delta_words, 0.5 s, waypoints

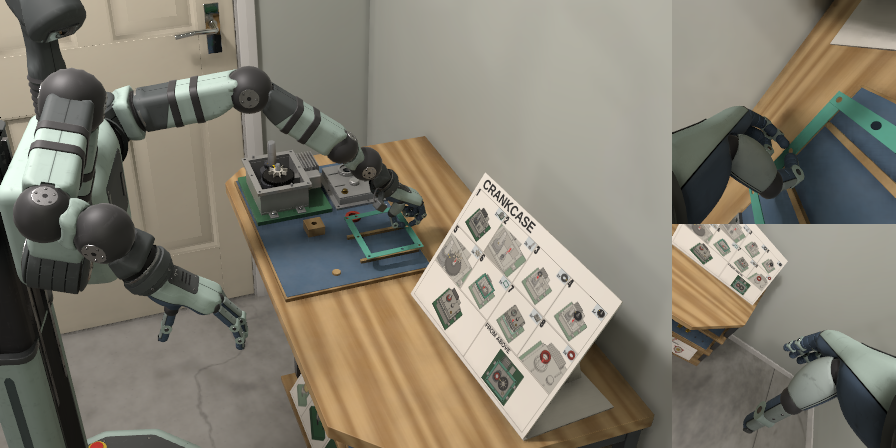R -177 785 845, 0 100 0, 100 0 6, 81, tips 13 -10 103, 18 89 104, 3 90 105, -11 90 102. L 156 1144 1576, 0 100 0, -95 0 -31, 4, tips 14 -26 90, 15 -48 92, 5 -37 55, -8 -35 49. Base. Camera 1190, 0 58 81, 100 0 0

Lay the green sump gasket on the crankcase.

R right 0 L left 19 up 105 away 13 tipaway 0 close 4t500497498i501503498m500499499r500499499 B500500500
